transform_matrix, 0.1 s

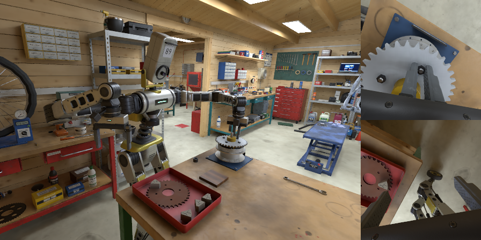R 239 -437 212, 0 0 -100, -86 -51 0, 110. L 510 203 130, 0 0 -100, 99 11 0, 12. Base. Camera 826 -851 500, -54 80 -26, 82 57 3
right matrix: 0.513 -0.858 0.004 0.239 -0.858 -0.513 0.001 -0.437 0.001 -0.004 -1.000 0.212; gripper: 0.110
left matrix: -0.115 0.993 0.000 0.510 0.993 0.115 -0.001 0.203 -0.001 0.000 -1.000 0.130; gripper: 0.012
base: 0.000 0.000 0.000

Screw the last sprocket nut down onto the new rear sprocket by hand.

right matrix: 0.513 -0.858 0.004 0.239 -0.858 -0.513 0.001 -0.437 0.001 -0.004 -1.000 0.211
left matrix: 0.389 0.921 0.000 0.510 0.921 -0.389 0.000 0.203 0.000 0.000 -1.000 0.130; gripper: 0.000
